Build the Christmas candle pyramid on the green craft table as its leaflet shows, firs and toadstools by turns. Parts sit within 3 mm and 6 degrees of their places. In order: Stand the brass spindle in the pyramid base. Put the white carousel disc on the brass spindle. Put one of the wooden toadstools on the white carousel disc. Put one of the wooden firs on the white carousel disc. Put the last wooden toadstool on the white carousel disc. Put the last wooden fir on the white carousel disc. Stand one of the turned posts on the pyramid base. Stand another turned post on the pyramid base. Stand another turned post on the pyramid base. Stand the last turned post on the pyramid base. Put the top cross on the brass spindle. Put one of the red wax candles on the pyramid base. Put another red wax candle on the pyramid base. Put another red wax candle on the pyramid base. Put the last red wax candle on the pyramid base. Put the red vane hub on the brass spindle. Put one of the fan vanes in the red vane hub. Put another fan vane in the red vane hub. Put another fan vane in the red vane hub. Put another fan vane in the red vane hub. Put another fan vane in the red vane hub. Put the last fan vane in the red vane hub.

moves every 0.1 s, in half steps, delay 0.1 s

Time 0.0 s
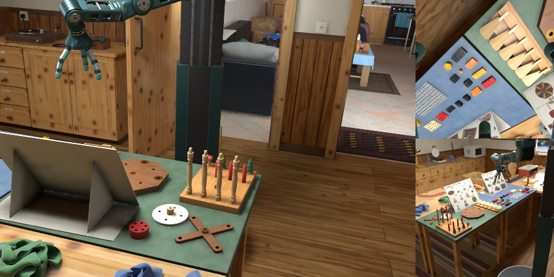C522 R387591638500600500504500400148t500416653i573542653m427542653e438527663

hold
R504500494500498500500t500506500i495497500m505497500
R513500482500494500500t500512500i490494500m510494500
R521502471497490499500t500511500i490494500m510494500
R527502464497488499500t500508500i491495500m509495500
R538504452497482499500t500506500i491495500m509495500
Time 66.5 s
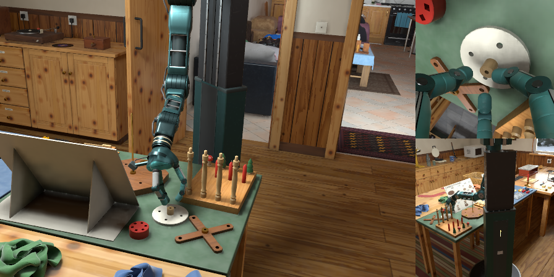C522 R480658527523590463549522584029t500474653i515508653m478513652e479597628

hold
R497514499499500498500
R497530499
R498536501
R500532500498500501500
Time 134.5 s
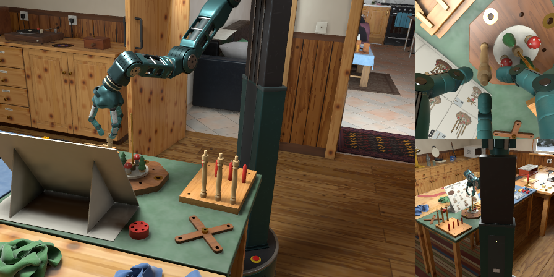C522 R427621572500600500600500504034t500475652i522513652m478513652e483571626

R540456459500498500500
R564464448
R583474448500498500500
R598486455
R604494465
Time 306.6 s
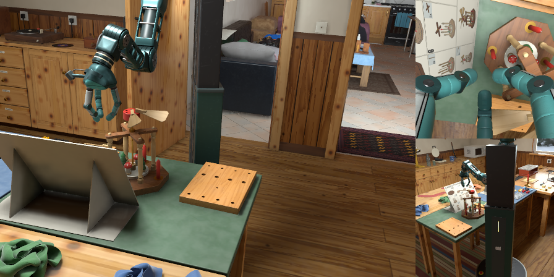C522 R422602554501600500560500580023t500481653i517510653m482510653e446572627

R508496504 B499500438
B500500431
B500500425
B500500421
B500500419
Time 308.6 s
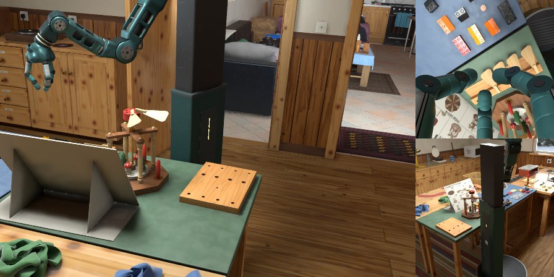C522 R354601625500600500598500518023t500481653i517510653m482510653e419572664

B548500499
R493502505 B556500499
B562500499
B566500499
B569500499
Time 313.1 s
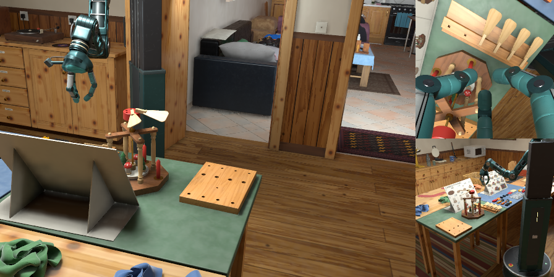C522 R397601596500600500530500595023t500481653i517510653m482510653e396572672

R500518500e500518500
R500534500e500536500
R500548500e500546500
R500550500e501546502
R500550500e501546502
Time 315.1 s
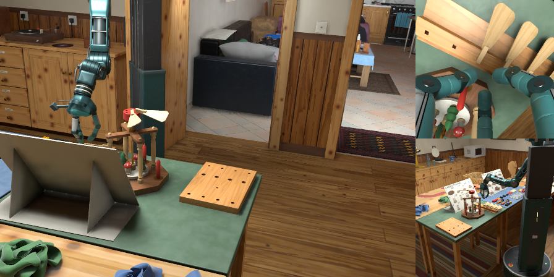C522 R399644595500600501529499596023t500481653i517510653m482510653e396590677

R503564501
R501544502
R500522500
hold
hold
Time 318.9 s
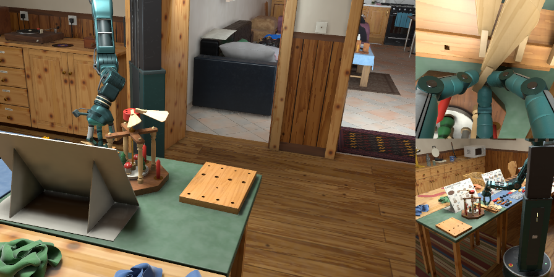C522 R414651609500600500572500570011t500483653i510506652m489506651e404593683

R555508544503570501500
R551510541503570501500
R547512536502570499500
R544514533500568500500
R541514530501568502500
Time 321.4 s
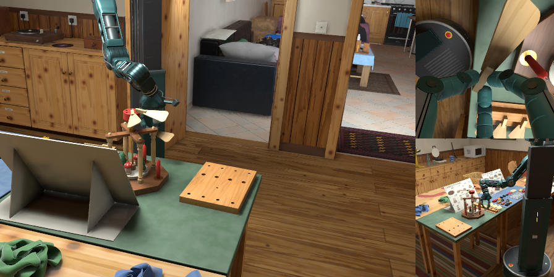C522 R457636625499600501428500431011t500484652i510506651m489506651e415583671

R510396471501564502500
R508394465499562503500
R502396461501560502500
R498398454501560502500
R491402448498560501500
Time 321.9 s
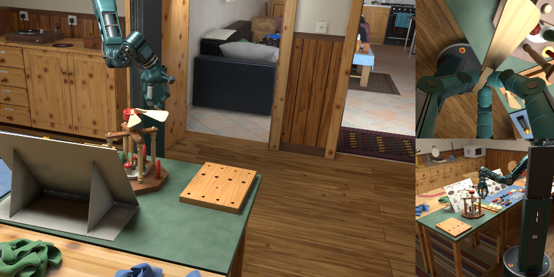C522 R458609616498600502402499479011t500484652i510506651m489506651e416578665

R481412437499562503500
R471424428499566503500
R461444418499568503500
R454464411499568503500
R446486407499566503500
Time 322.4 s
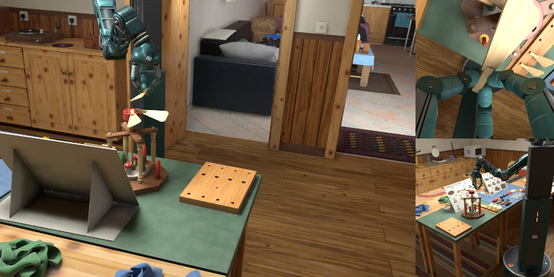C522 R450591596498600503408497538011t500484652i510506651m489506651e415567654

R444502408497562503500
R447520420497552503500
R457530435496540501500
R473536463498524501500
R488532485498510501500
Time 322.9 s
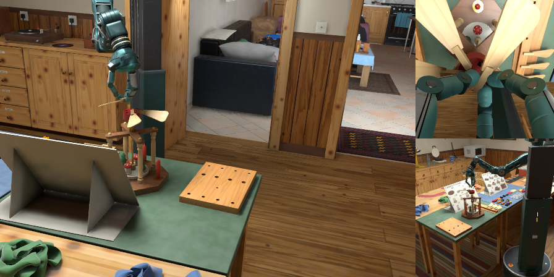C522 R438596578498600504431496573011t500484652i510506651m489506651e410561648

R499522496
R500508500498500501500
hold
R501500502
hold
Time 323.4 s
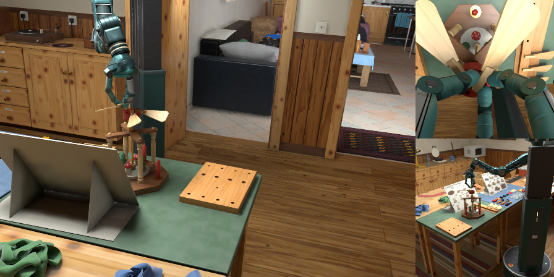C522 R438598577498600503432496574011t500484652i510506651m489506651e410562649

hold
R501502502496500501500
R501504502494500502500
R501504502
R500504500496500500500
hold
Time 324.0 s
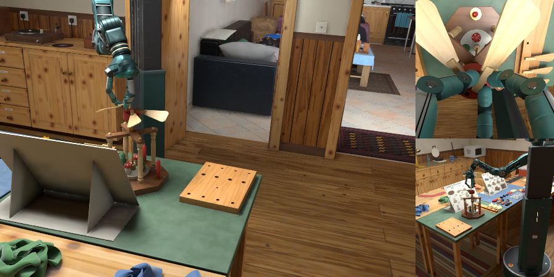C522 R438599577497600499432498574011t500484652i510506651m489506651e410564650

R498504501
R500504500
R500506500
R500508500
R498508501
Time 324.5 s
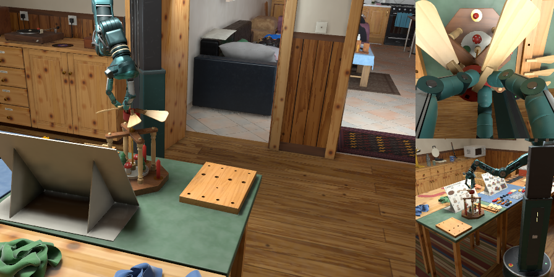C522 R438600577497600499432499574011t500484652i510506651m489506651e410565651

hold
hold
hold
R501504502
R501508502
R500512500
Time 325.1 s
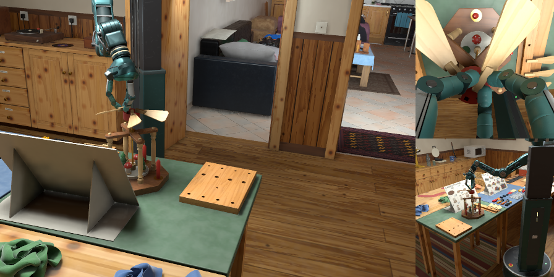C522 R438602577497600499432499574011t500484652i510506651m489506651e410566651

R500510500
R498506501
hold
R500500500
hold
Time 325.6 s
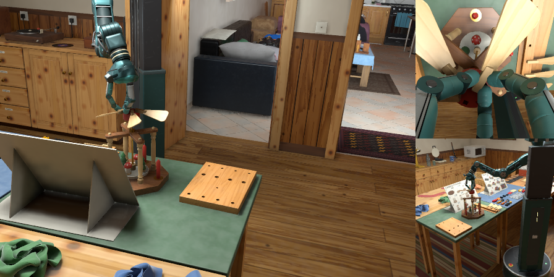C522 R438603577497600499432499574011t500484652i510506651m489506651e410566651

Rt500506498i498499499m502499499
Rt500502500i499500500m501500500
R500498500t500499500i501500500m499500500
Rt500499499i501501500m499501500
Rt500499499i502501500m498501500
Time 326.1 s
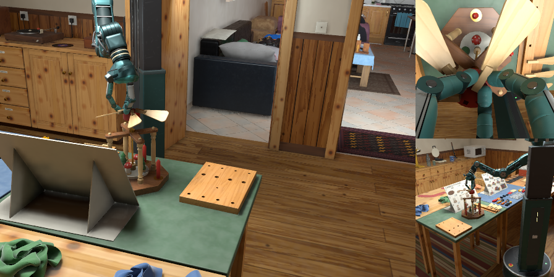C522 R438603577497600499432499574013t500482653i511506652m489507651e410566651

Rt500498499i503502500m497502500
Rt500498500
hold
Rt500501500i503502500m498501500
R500498500t500501500m498501501
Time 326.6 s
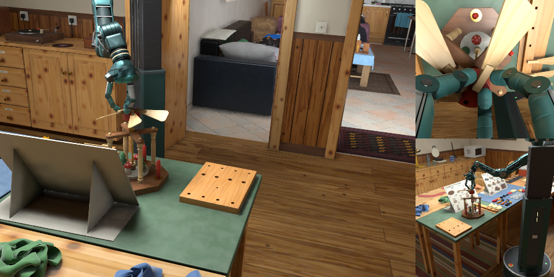C522 R438603577497600499432499574019t500480652i515508652m486508651e410566651

R500496500i502501501m498501501
Ri501501501m498501501
hold
hold
R498480501
R497462503
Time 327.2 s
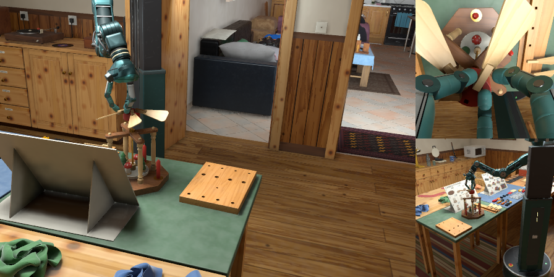C522 R438603577497600499432499574022t500481652i517510653m483510652e410565651

R490464508500494500500
R479486518500486500500
R459512532502476499500
R442534545502466499500
R431554549502458499500
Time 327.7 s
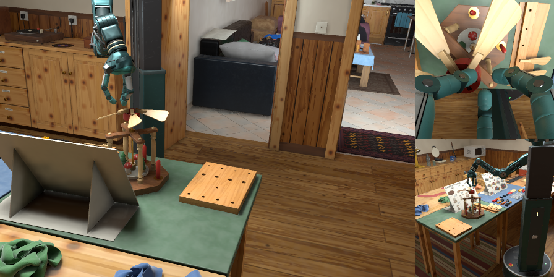C522 R432599582497600498424499565022t500481652i517510653m483510652e405571654

R429568550503454501500
R433580549504452500500
R438586546504452499500
R447592546504452499500
R453596545502452499500
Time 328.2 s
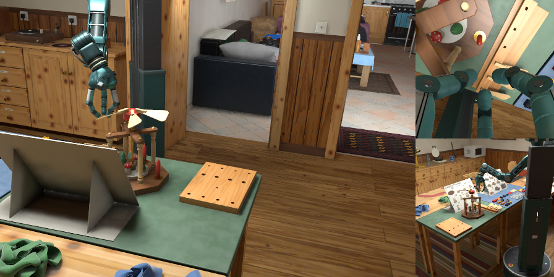C522 R415618595498600499404499527022t500481652i517510653m483510652e394582664

R459598545502450499500
R463600544502452499500
R466598540502456499500
R470592535500462500500
R479574523500474500500
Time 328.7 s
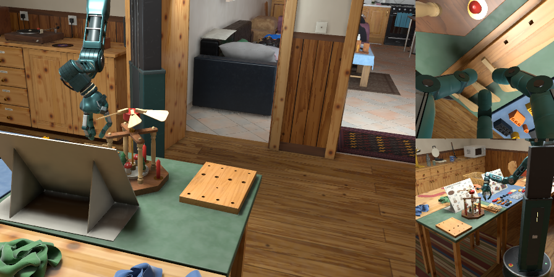C522 R405644607499600500401500486022t500481652i517510653m483510652e389586670

R489554511500486500500
R496528501
hold
R500500500
hold
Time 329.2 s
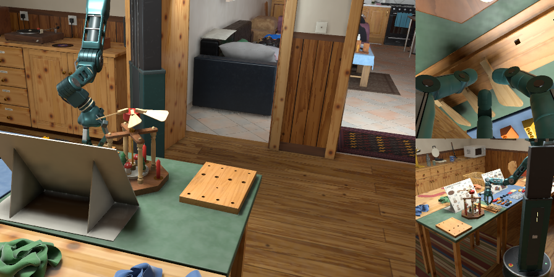C522 R403654609500600500403500477022t500481652i517510653m483510652e389586670

R500502500
R500518500
R500534500499500498500
R500540500
R499534498
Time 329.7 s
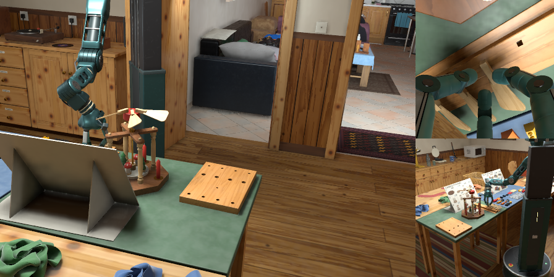C522 R403659609500600500403500477022t500481652i517510653m483510652e388585668

R499520498
hold
hold
R501502502t500503500i498499500m502499500
Rt500505500i496498500m504498500
Rm504497500
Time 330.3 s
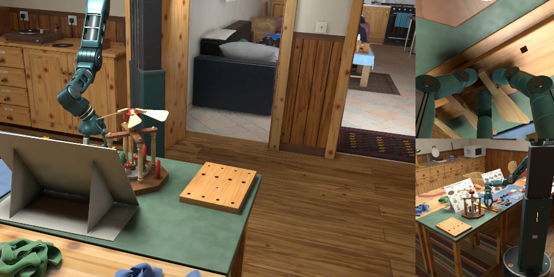C522 R403662608500600499403500477020t500482652i516509652m484509653e388584667

Rt500505500i496498500m504497500
Rt500501499i499499499m501499499
Rt500503498i494497497m505497497
Rt500505497i492495496m507496496
hold
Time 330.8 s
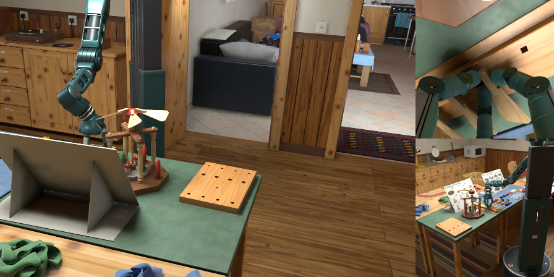C522 R403662608500600499403500477013t500486652i514508652m488507651e388584667

hold
R501482502
R500462500m504498498
R503444497t500502500i493496497m503499499
R509434495t500501500i494497497m501499499
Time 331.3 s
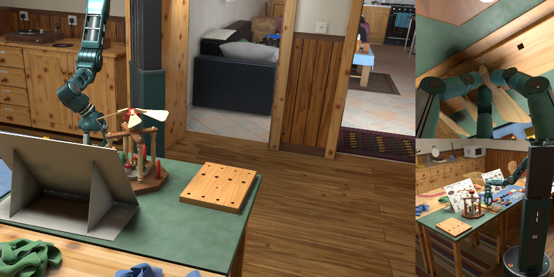C522 R403655608500600499403500477010t500488651i515508653m490506651e388586669

R521420488m502499499
R534410481503502501500t500502499i493496497
R541408474503504501500i492495496m503498498
R545410471503504501500
R548410467502504499500i493496497m502499499
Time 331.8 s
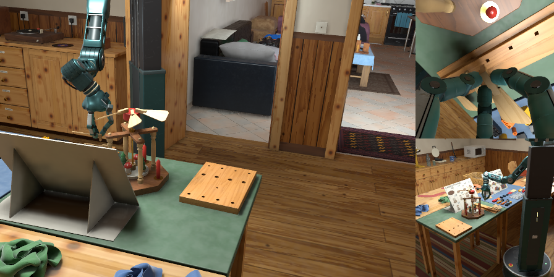C522 R411633603499600500402500479010t500488651i515508653m490506651e392582665

R549410467502504499500t500501499i494497497
R549412465
R551414464502502499500m501499499
R554416461502500499500
R554418461
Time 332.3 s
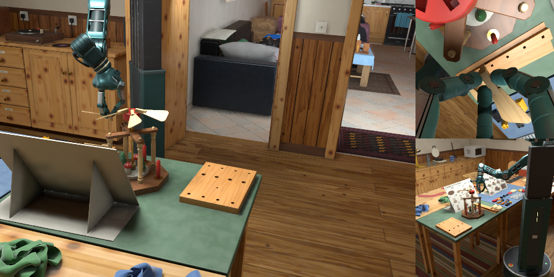C522 R424610594500600502402500481011t500488651i515508653m490506651e399570652

R552424463502498499500
R549432467
R541452474500498500500
R531476480500498500500
R517502489
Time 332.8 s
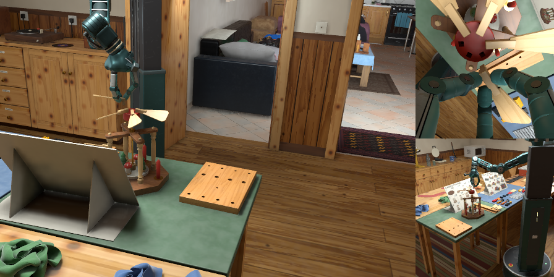C522 R436596586499600503402500479011t500488651i515508653m490506650e406554643

R506516493500500500500
R500518500
hold
hold
hold
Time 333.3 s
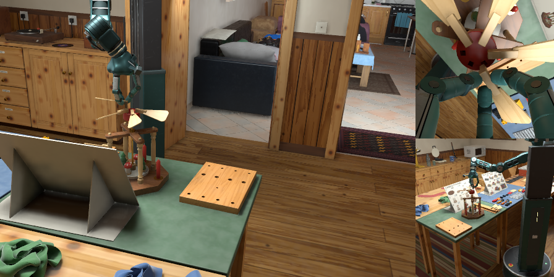C522 R437598585499600503402500479011t500488651i515508653m490506650e407554643

R500502500494500502500
R500504500491498505500
R501506502489498506500
R503504501491498505500
R501504502
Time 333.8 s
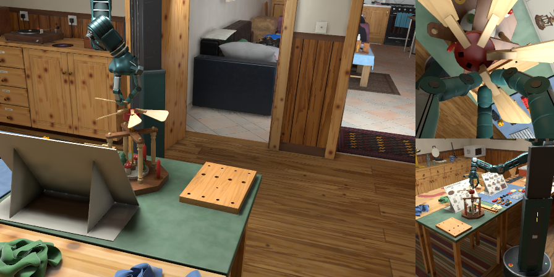C522 R437599585496600497403495478011t500488651i515508653m490506650e408557645

R500502500
R498506501498500501500
R500506500
R500506500
R500506500
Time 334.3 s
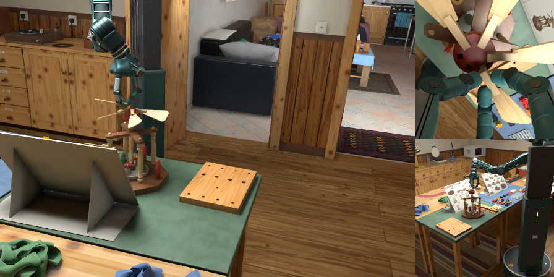C522 R437600585495600496403494478011t500488651i515508653m490506650e408558646

hold
hold
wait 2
R501504502
R501510502500502500500
R499512503
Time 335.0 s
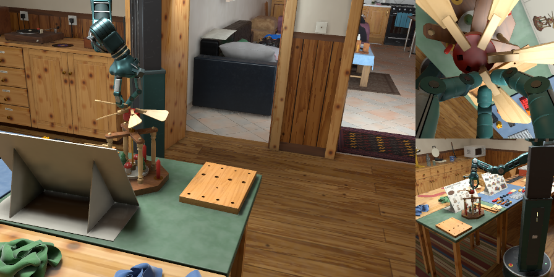C522 R437602585495600496403494478011t500488651i515508653m490506650e408559646

R498510501
R500506500
hold
hold
hold
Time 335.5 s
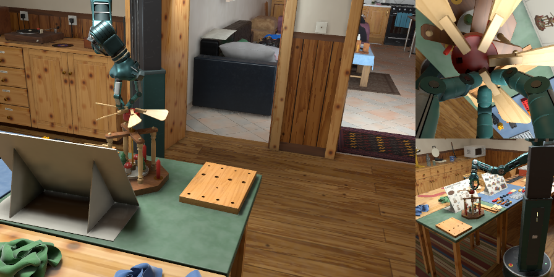C522 R437603585495600496402494479011t500488651i515508653m490506650e408560647

Rt500499500i495497498m501500500
Rt500497501i498499499m498501501
Rt500494502i501501500m494503502
Rt500493502i502501500m493504502
Rt500494501i502501500
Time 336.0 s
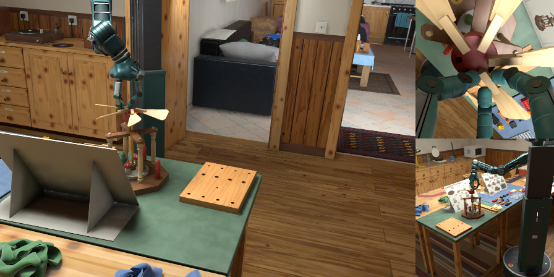C522 R437603585495600496402494479018t500483652i516509653m486508652e408560647

Rt500496501
R500500500t500497500
hold
R500498500t500498500
hold
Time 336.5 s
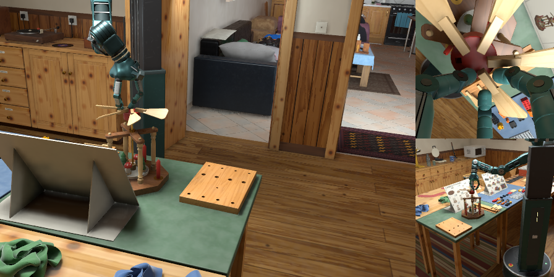C522 R437603585495600496402494479024t500479652i517510653m483510653e408560647

R500496500t500500501
Rt500501500
Rt500502500
hold
hold
hold
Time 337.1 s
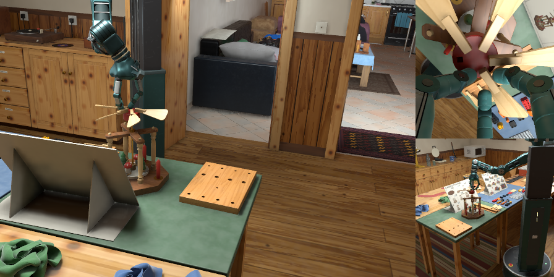C522 R437603585495600496402494479023t500480653i517510653m483510653e408560646

R500482500
R499464503500502500500
R502464512500504500500
R505480526502506499500
R507502548502510499500
